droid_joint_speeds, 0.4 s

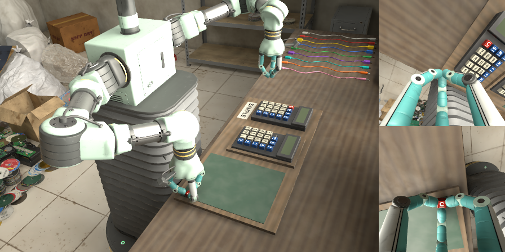R joints 108 62 -117 126 -117 91 78, 388 -305 24, 0 -1 -100, -72 69 0, 17, tips 0 -17 133, 14 9 133, -14 8 132. L joints 107 61 -97 115 -117 115 -12, 425 314 122, 0 1 -100, 88 -48 -1, 0, tips 0 9 146, 6 -3 147, -7 -3 147. Torso joints 317. Base. Camera 769 -892 744, -43 70 -57, 88 47 -8

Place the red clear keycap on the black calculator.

[0.12, -0.36, 0.06, -0.11, 0.23, 0.01, -0.38, 0.99, 0.000, 0.000, 0.000, 0.000, 0.000, 0.000, 0.000, 0.000, 0.000, 0.00, 0.00, 0.00, 0.00, 0.00, 0.00, 0.00, 1.00, 0.000, 0.000, 0.000, 0.000, 0.000, 0.000, 0.000, 0.000, 0.000, 0.001, 0.000, 0.000, 0.000]
